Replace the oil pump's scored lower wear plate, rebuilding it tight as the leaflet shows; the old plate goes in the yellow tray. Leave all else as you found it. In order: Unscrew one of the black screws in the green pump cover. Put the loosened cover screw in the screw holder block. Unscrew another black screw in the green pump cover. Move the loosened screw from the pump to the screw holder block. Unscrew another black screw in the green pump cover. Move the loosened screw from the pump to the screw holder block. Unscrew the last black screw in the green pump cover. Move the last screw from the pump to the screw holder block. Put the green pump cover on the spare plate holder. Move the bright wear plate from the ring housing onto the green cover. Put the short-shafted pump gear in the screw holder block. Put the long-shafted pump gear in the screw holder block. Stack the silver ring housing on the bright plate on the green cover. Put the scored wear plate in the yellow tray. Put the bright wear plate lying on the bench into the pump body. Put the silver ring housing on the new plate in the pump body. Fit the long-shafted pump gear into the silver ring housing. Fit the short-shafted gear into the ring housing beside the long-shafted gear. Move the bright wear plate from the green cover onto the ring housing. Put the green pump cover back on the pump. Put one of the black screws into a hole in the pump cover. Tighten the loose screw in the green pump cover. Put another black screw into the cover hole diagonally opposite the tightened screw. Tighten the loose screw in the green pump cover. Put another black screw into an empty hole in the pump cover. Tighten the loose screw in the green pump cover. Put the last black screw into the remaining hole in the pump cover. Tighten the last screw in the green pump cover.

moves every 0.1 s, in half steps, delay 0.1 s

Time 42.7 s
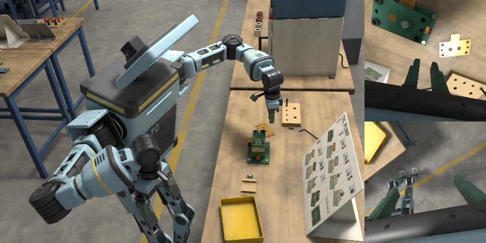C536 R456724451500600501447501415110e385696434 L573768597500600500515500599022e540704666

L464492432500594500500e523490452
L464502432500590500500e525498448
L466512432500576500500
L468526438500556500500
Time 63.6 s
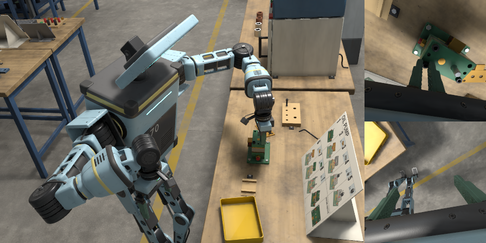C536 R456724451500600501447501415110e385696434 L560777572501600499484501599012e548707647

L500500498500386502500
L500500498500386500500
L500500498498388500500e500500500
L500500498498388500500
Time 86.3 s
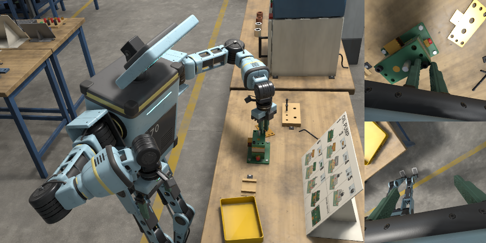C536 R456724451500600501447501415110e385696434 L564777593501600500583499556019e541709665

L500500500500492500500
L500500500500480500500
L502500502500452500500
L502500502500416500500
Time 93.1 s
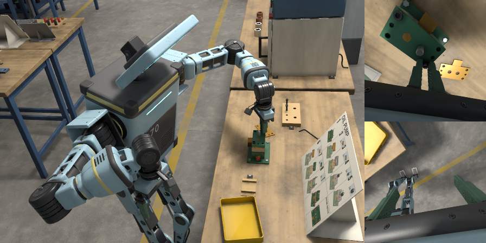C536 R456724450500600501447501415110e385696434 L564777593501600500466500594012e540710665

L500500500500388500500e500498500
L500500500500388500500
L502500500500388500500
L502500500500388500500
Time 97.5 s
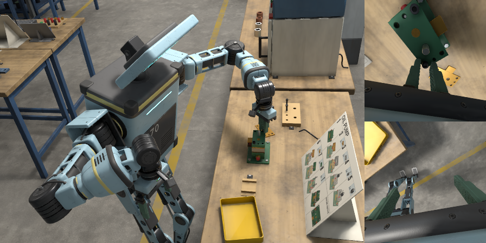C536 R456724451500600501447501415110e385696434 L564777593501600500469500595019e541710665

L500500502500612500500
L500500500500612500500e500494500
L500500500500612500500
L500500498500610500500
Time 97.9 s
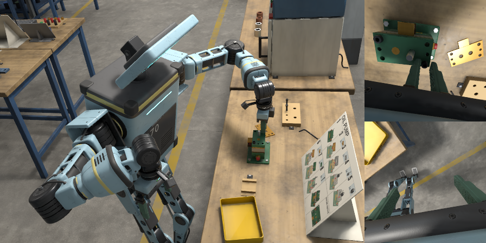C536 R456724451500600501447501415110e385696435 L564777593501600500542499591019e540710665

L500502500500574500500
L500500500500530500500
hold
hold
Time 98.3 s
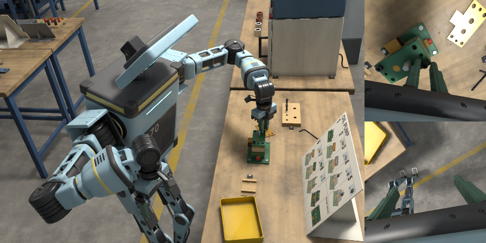C536 R456724451500600501447501415110e385695435 L564777593501600500583499555019e540710665

L500500500500488500481
L500500500500470500500
L500500500500436500500
L502500502500404500500e500496500
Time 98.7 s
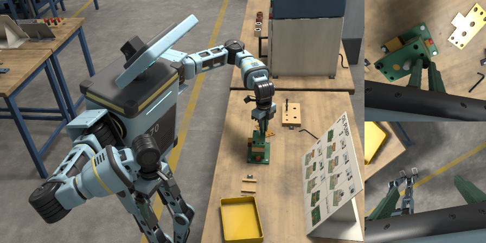C536 R456724451500600501447501415110e385695435 L564777593501600500577499564013e540710665

L502500502500390500500
L502500502500388500500
L502500502500388500500
L502500502500386500500
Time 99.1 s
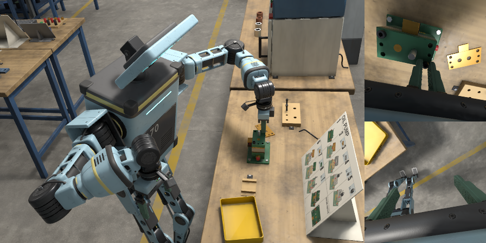C536 R456724450500600501447501415110e385695435 L564777593500600500500500600012e540710665

L502500502500386500500e500496500
L502500502500388500500
L502500502500388500500
L502500502500388500500
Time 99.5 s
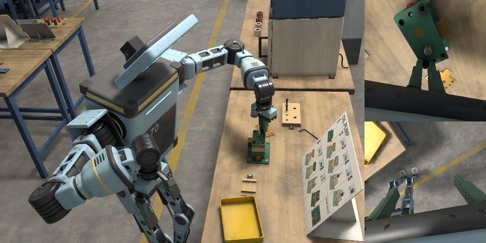C536 R456724450500600501447501415110e384695435 L564777593500600500431500573012e540710665

L502500502500388500500
L502500502502388500500e502498498
L502500502502386500500
L502500502500386500500
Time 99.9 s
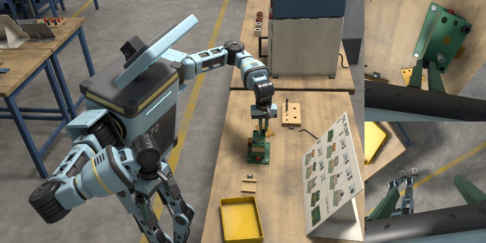C536 R456724450500600501447501415110e385696434 L564777593501600500401501486012e540711665

L502500502500388500500
L502500502500388500500e500498500
L502500500500388500500
L502500500500388500500
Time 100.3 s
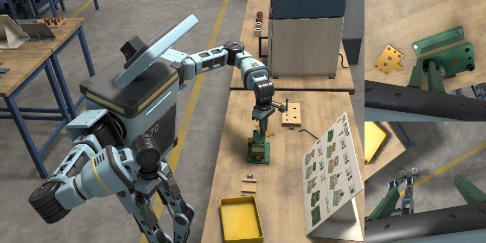C536 R456724450500600501447501415110e385695435 L564777593501600500437501422012e540711665

L502500502500388500500
L502500502500386500500e500498502
L502500502500386500500
L502500500500388500500
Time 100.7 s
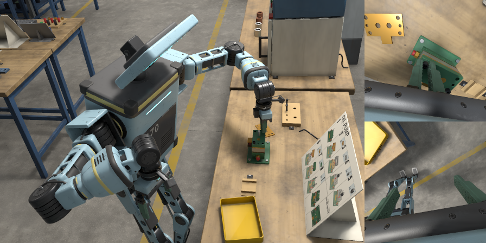C536 R456724450500600501447501415110e385696434 L564777593500600500518500402012e540711665

L502500500500388500500
L502500500500388498500
L502500502500390498500e498496502
L502500502500426500500
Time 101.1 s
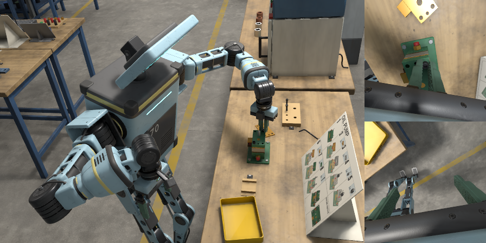C536 R456724451500600501447501415110e385696435 L564776593501600500591500458012e540712665

L502500500500470500500
hold
hold
L502500500500514500510
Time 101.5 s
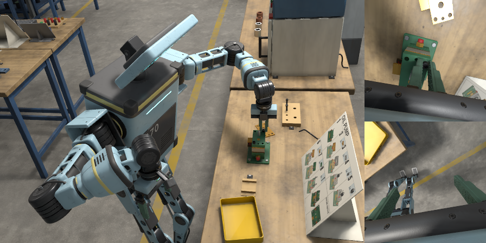C536 R456724451500600501447501415110e385695435 L564776593500600500598500480012e540712665

L502500502500530500507
L502500502500564498500
L500500500500596500500
L498500498500610500500
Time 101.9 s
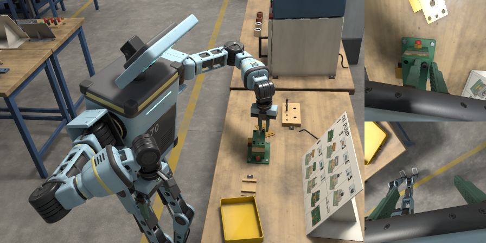C536 R456724451500600501447501415110e385695435 L564776593501600500590499456019e540712665

L498500498500612500500e502494500
L500500500500612500500
L500500500500612500500
L500498500500614498500
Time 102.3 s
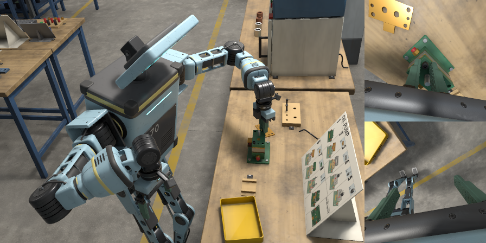C536 R456725450500600501447501415110e385696434 L564777593500600500527500404019e540711665

L500500500500614498500e500494498
L500500500500612500500
L500500500500612500500
L500504500502612500500
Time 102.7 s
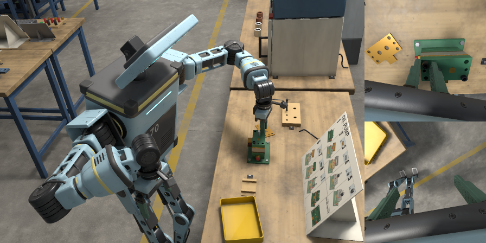C536 R456724451500600501447501415110e384695435 L564776593501600499436500423019e540711666

L502500500502612500500e502494500
L500498500500612500500
L500500500500612500500
L500500500500612500500
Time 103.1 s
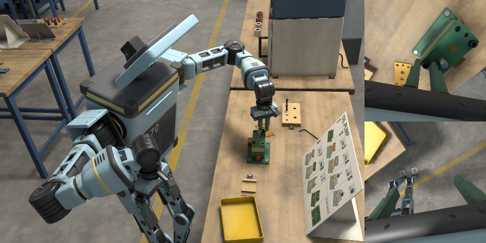C536 R456724451500600501447501415110e385696434 L564776593501600500401501487019e540710665

L500500500500612498500e500494500
L500500500500614498500
L500500500500614500500
L500500500502612500500
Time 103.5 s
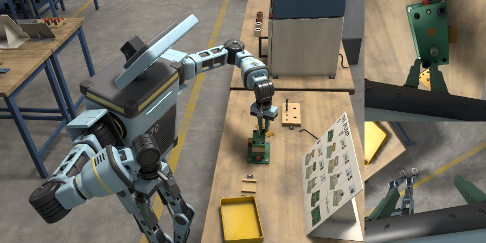C536 R456724451500600501447501415110e385695435 L564776593501600500425501566019e540710665

L500500500500612500500
L500500500500612500500e500494500
L500500502500612500500
L500498500500608500500
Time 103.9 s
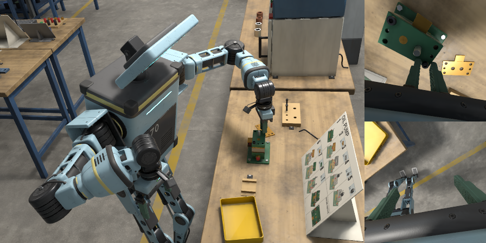C536 R456724451500600501447501415110e385695435 L564777593500600500500500600019e540710665

L500502500500570500500
hold
L500500500500504500500
hold
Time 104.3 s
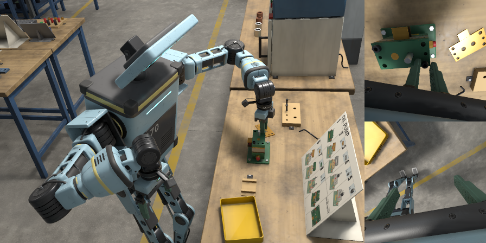C536 R456724451500600501447501415110e384695435 L564777593501600500551500586019e540710665

hold
L500500500500488500481
L500500500500470500500
L500500500500438500500
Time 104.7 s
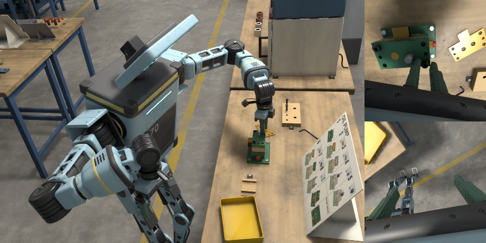C536 R456724451500600501447501415110e384695435 L564776593501600500548500588017e540710665

L500500502500408500500e500496502
L500500502500394500500
L500500502500390500500
L500500500500390500500
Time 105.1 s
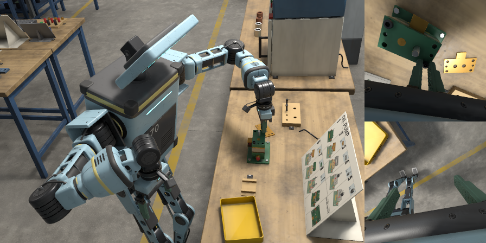C536 R456725450500600501447501415110e385696434 L564776593501600500488500599012e540710665

L500500500500390500500e500498498
L500500500500390500500
L500500500500392500500
L500500500500392500500
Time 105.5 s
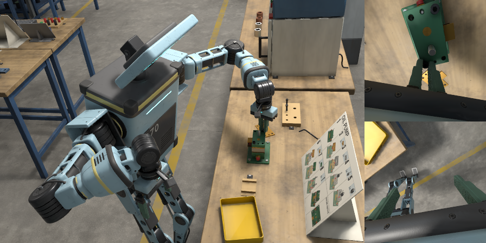C536 R456724451500600501447501415110e384695435 L564776593501600500413501549012e540710665

L502500500500390500500
L502500500500390500500e502496500
L502500500498390500500
L502500500498392500500
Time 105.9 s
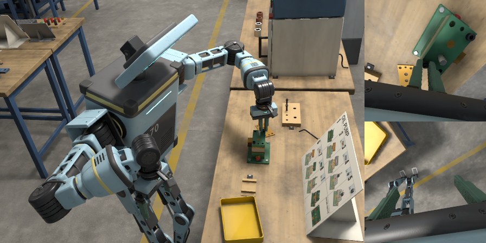C536 R456724451500600501447501415110e385695435 L564776593501600501402501479012e540710665

L502500500500392500500
L502500500500390500500
L502500500500390500500e500496500
L502500500500390500500
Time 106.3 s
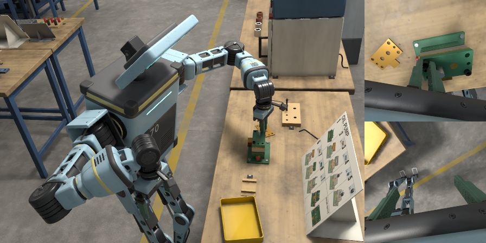C536 R456724451500600501447501415110e385696435 L564776593501600500459501409012e540711665

L504500500500390500500
L504500500500392500500
L504500502500392498500
L502500502500390498500e498498502
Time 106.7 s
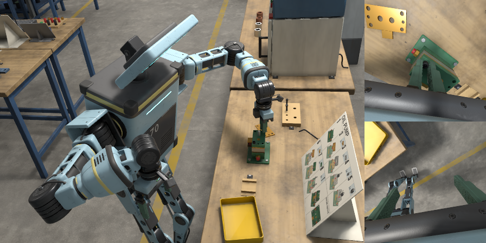C536 R456724451500600501447501415110e385696435 L564776593500600500529500404012e540712665

L502500502500398500500
L502498502500436500500
hold
L502496502
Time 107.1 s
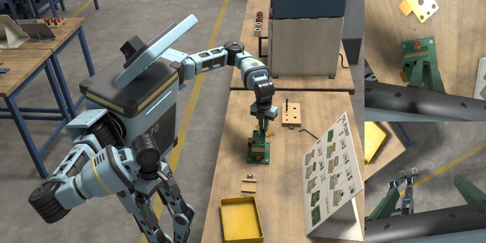C536 R456724450500600501447501415110e384695435 L564776593500600500583500444012e540712665

hold
L502496502
L500498500
hold
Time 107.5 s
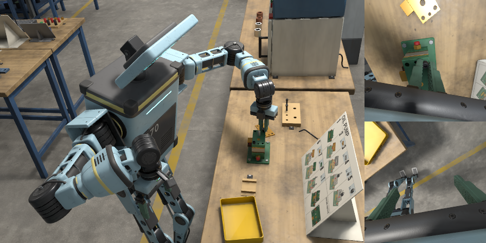C536 R456724451500600501447501415110e385695435 L564775593501600500584500446012e540711665

hold
L500480500
L500458500
L500446500
L502446504
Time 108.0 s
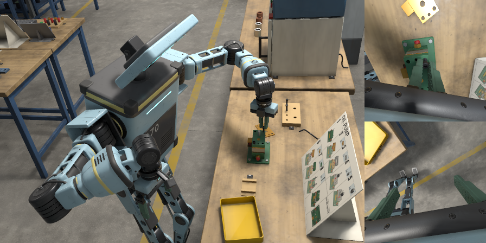C536 R456724451500600501447501415110e385695435 L564771593501600500584499445012e540710666

L513446519500508500500
L528454538500522500500
L546480559500546500500
L559510577500566500500
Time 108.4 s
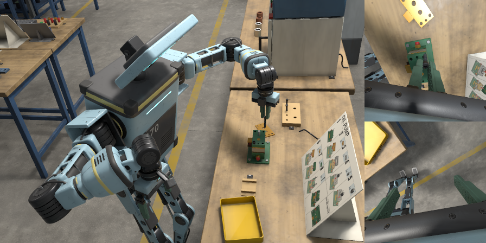C536 R456724450500600501447501415110e384695435 L568759599501600500576499435012e537707670

L563524584500574500500
L565526584500576500500
L563526582500576498500
L561526580500574498500e487496517
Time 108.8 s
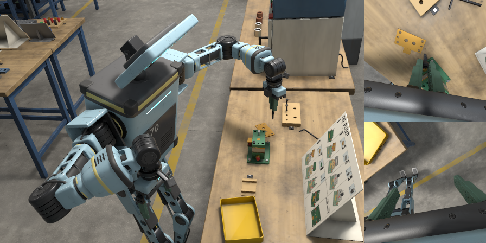C536 R456724451500600501447501415110e384695435 L582764617500600500531500405012e532708677

L561524580500576498500
L563524580500576498500
L561526578500568498500
L554530571500558498500
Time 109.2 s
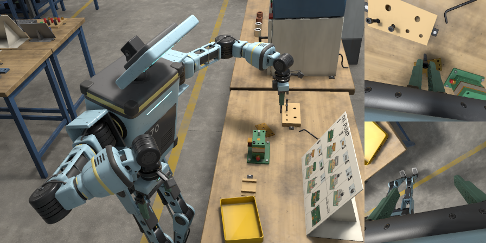C536 R456724451500600501447501415110e385696434 L594769633500600499482499402012e531708678

L539534552502540498500
L524534531502520498500
L511524511
L502510502500502500500
